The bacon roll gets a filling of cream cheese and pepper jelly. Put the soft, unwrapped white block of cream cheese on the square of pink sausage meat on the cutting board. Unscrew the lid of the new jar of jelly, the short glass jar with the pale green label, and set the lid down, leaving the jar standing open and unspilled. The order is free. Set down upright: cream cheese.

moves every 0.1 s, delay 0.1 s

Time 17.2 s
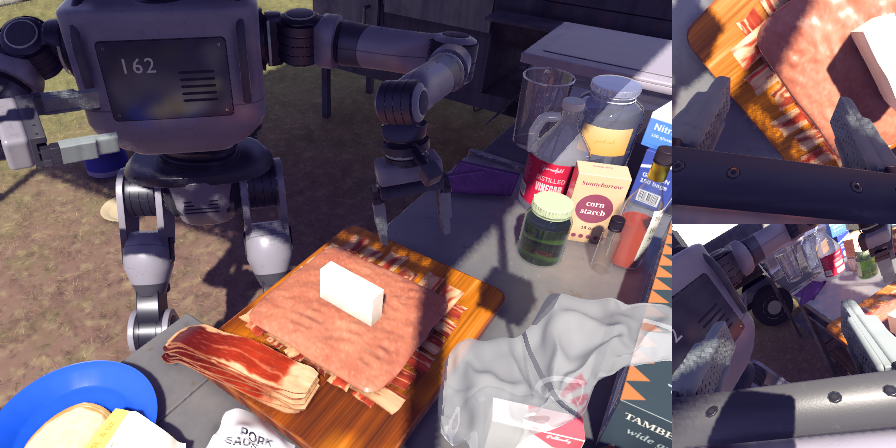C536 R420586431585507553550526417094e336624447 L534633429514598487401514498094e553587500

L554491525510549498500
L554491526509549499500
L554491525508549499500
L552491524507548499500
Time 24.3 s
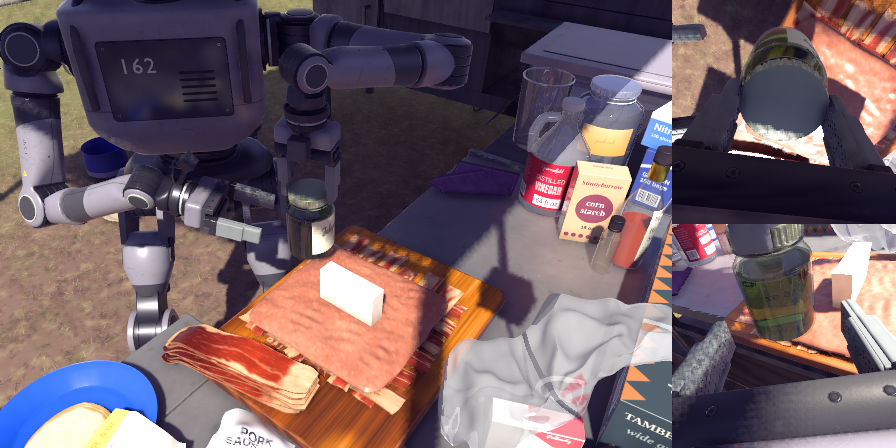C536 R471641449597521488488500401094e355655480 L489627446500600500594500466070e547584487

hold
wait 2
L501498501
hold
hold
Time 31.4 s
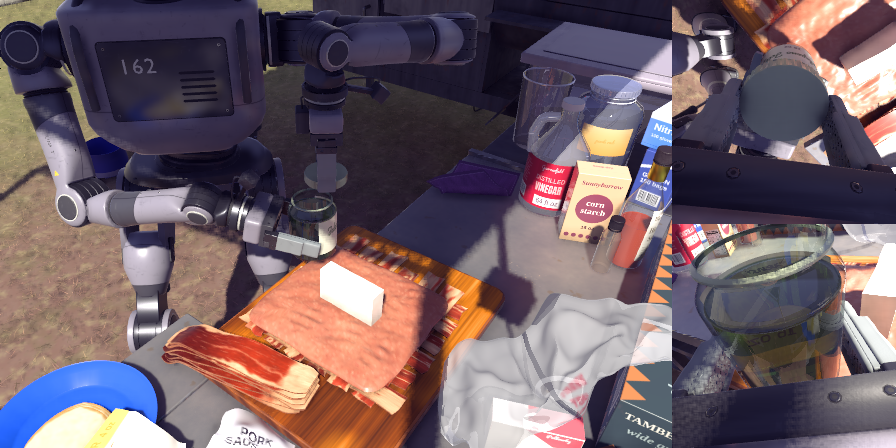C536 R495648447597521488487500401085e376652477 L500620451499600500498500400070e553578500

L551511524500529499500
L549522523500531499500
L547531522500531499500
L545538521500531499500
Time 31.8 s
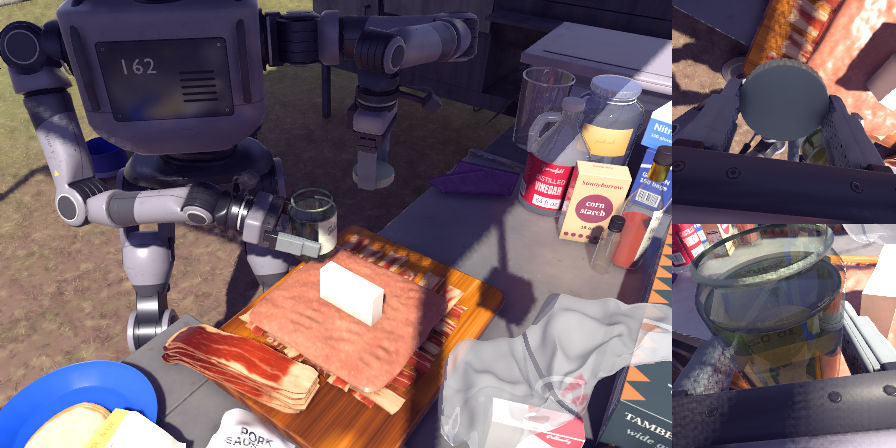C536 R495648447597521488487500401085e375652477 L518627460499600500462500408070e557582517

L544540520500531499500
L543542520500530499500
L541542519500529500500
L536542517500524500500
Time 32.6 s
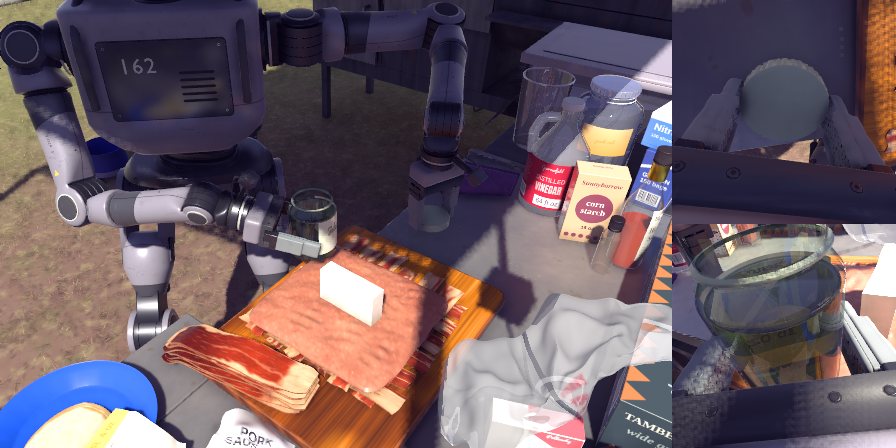C536 R495648447597521488487500401085e376652477 L548663473500600501413500450070e555586541

L503522503
L501513501
L500506500
L500502500
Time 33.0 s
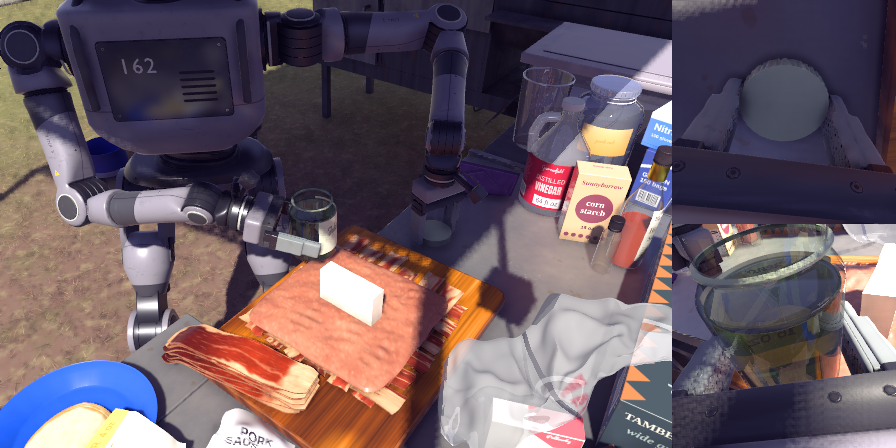C536 R495648447597521488487500401085e376652477 L549669474500600500413500450070e555586540

hold
hold
L500503500500500500514
hold
hold
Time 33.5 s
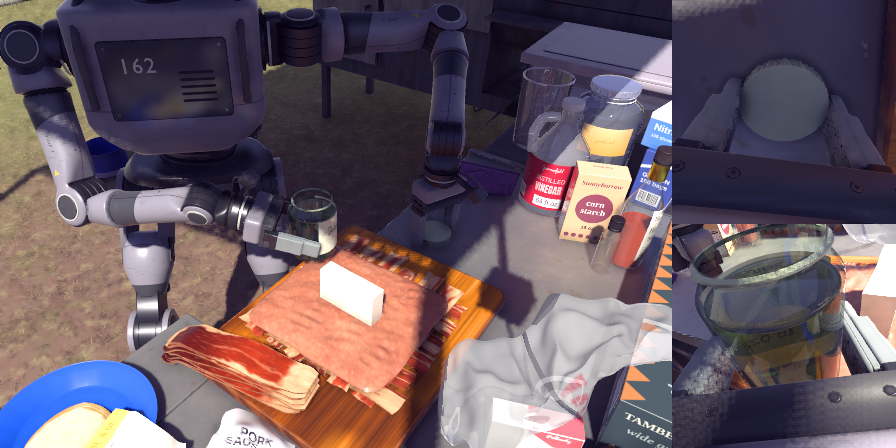C536 R495648447597521488487500401085e376652477 L549670474499600500413499451080e555586540

hold
L500497500
L500491500
L497479499499501499500
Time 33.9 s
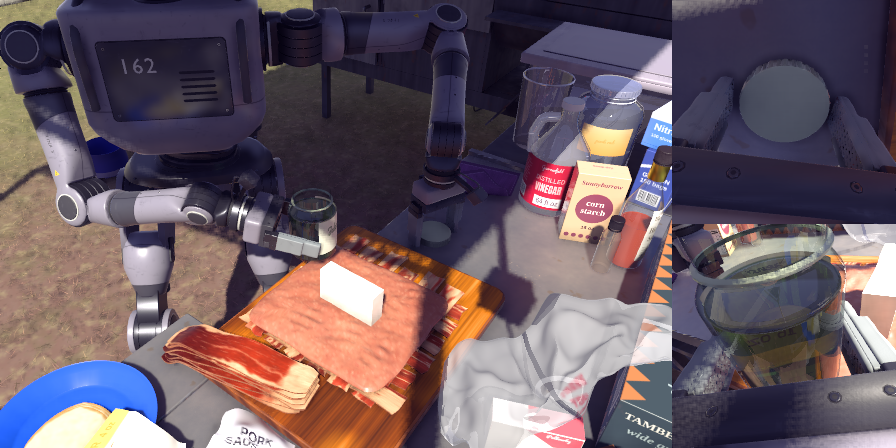C536 R495648447597521488487500401085e376652477 L549669474499600500413500450084e555586540

L492467498
L484457494497503500500
L475453491496506500500
L468451489495508499500
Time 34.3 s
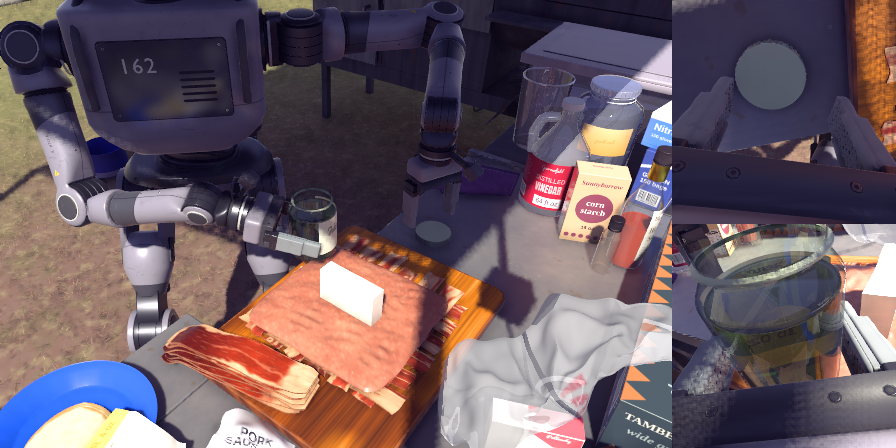C536 R495648447597521488487500401085e376652477 L545655472500600497411499454084e555586543

L463450487494509499500
L460450486493509499500
L459451486493509499500
L458454485494510499500
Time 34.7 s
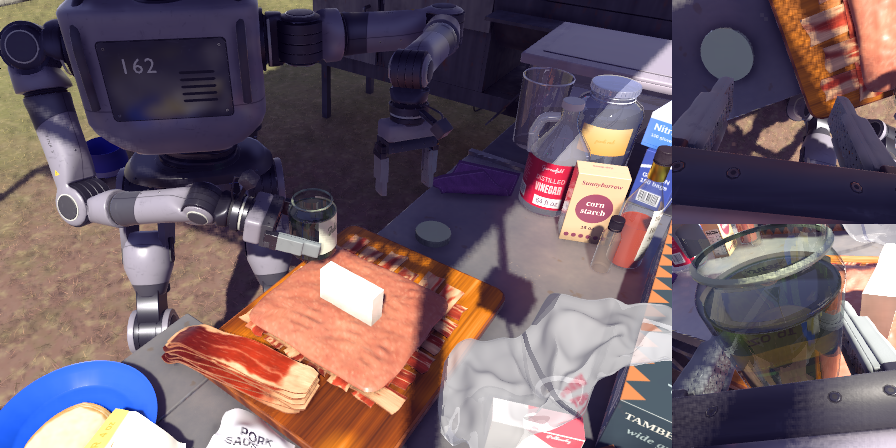C536 R495648447597521488487500401085e376652477 L527632466501599486406497467084e556585539

L456459483494510498500
L452468480493510498500
L448479478493510498500e499487445
L446489476494509498500e495483440
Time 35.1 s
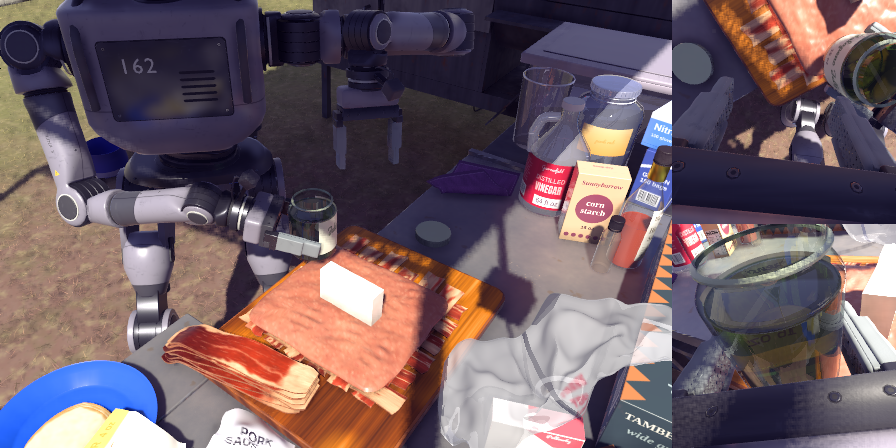C536 R495648447597521488487500401085e376652477 L511619459502597478402498479084e557583526

L449496476494508498500
L458500480495507499500
L470500487497505499500
L483500492498503500500
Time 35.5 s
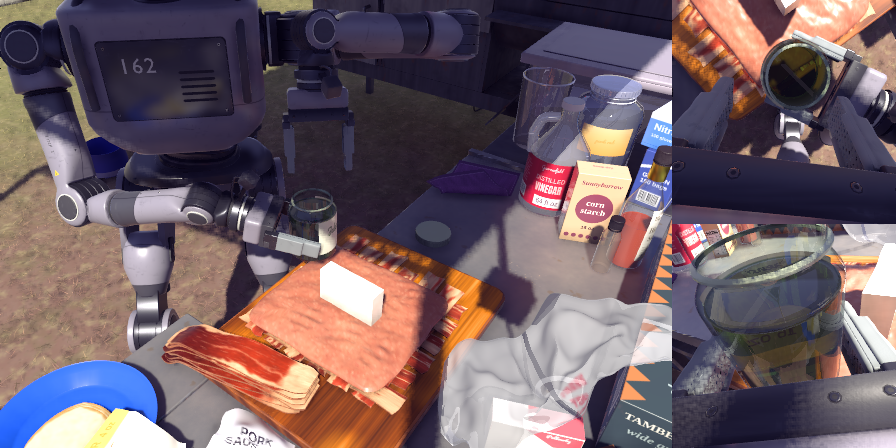C536 R495648447597521488487500401085e376652477 L492617451503596471400500490084e554577502

hold
hold
hold
L500504499
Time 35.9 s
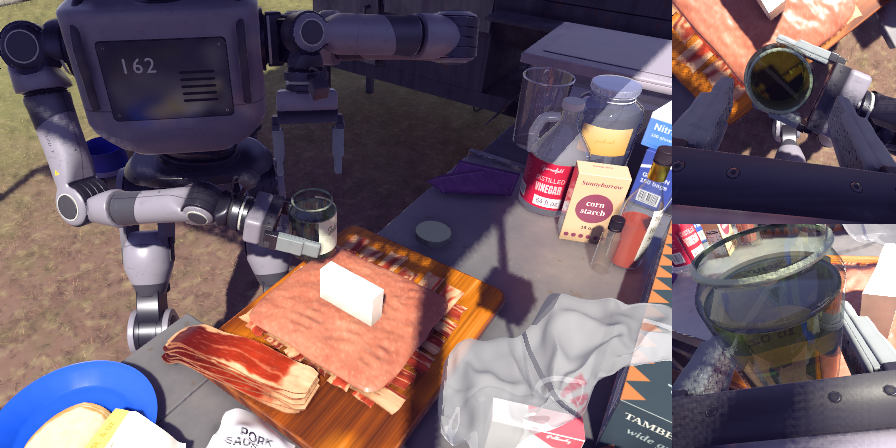C536 R495648447597521488487500401085e376652477 L489617449502595469400500492084e552577497

L500508497
L501514495
L501517494
L501518494
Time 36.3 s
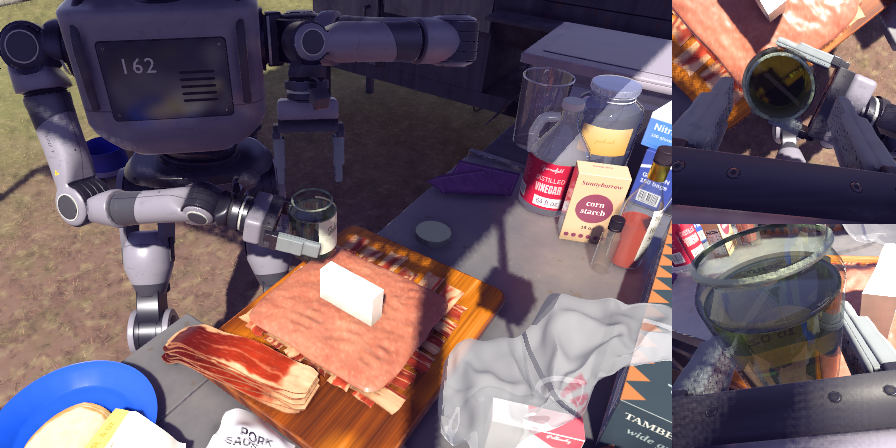C536 R495648447597521488487500401085e376652477 L489622448502595470400500492084e552578497

L501516495
L500512496
L500507498
L500503499
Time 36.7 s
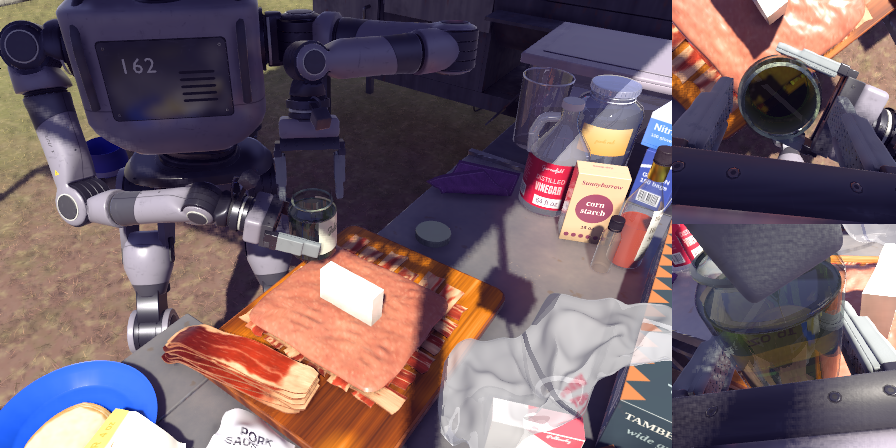C536 R495648447597521488487500401085e376652477 L490628445502595470400500492084e552581496

hold
hold
L499499500500500500460
L499499500500500500460
L500500500500500500460
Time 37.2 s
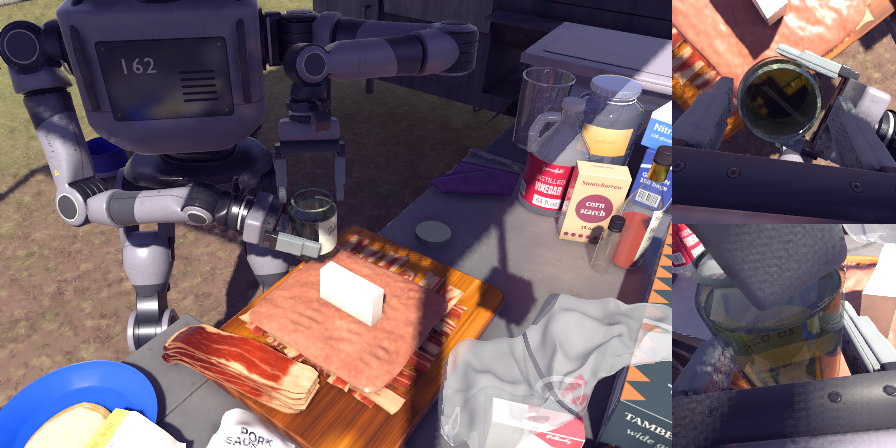C536 R495648447597521488487500401085e376652477 L490628445502595470400500492084e552581496

L500500501500500500460
L499500501500500500490
L499500501500500500490
L499500500500500500490
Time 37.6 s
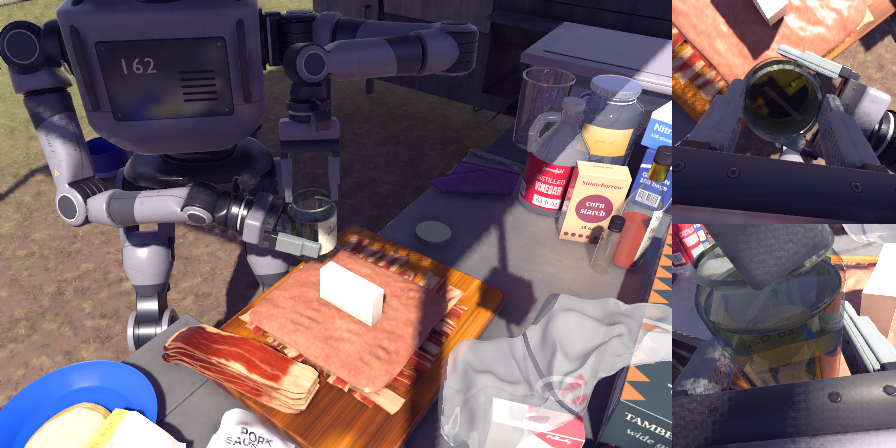C536 R495648447597521488487500401085e375652477 L490628445502595469400500492065e552581496

hold
hold
hold
hold
R500498500500500500510
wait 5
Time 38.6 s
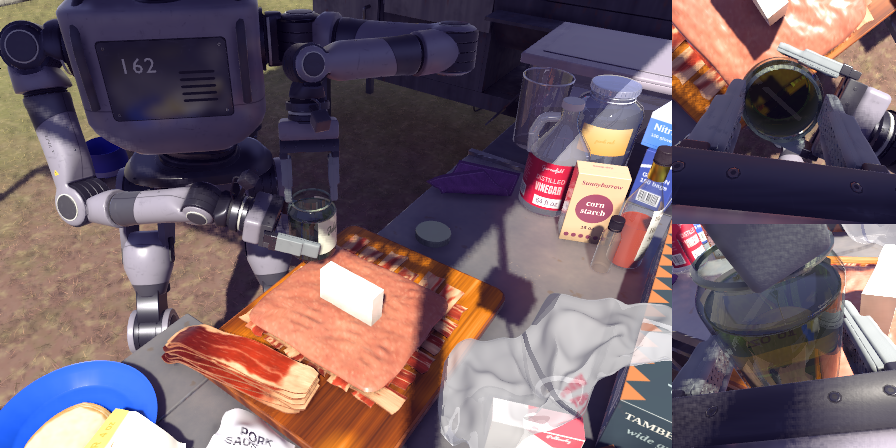C536 R495646447597520488487500401094e376651477 L490628445502595470400500492065e552581496

R496503501
R490501502
R479497503 L503496500499499500500
R467494504 L509497501500497500500
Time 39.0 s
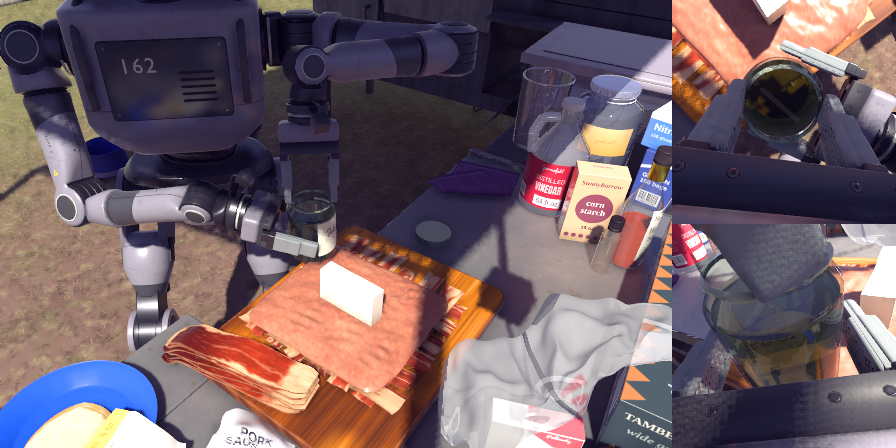C536 R493647447597521488487500401094e372653478 L490629445502595470400500492065e552581496

R460492505e464506502 L519497503501493500500
R458491506 L530498505501489500500
R464492505 L542497506501485501500
R474495505 L552498507502482501500
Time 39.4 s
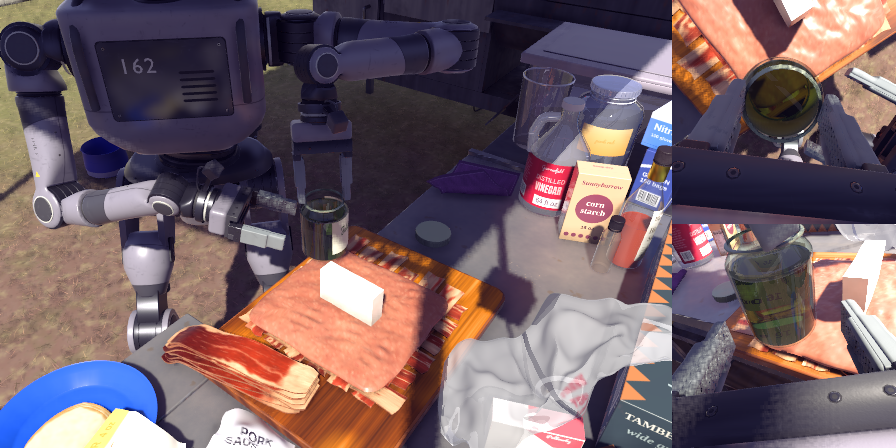C536 R476643449597521487487500401094e357655480 L499629446505596471402499480065e555583507

R485497503 L559498507503480501500
L561498508502479500500
L561497508502479500500
R500500500 L560497508501479500500
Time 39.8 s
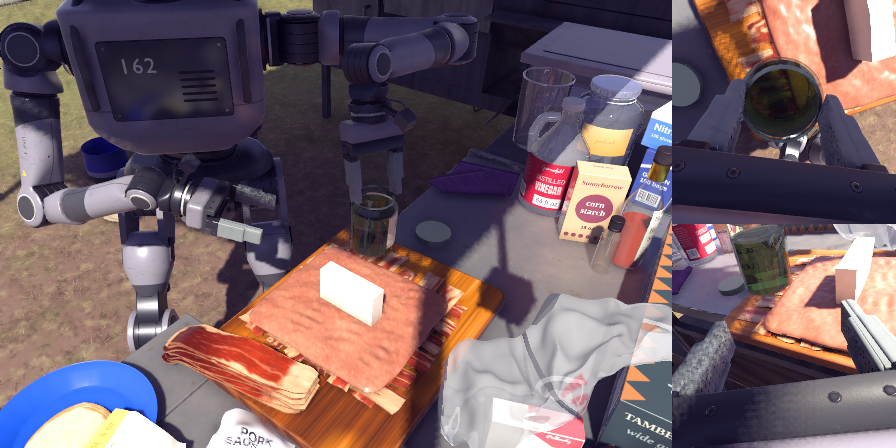C536 R471642450597521488487500401094e354655480 L523629449511597477412499453065e557584523

L560497507501478500500
L560497508501478499500
L560498508501479499500
L560498508500479498500
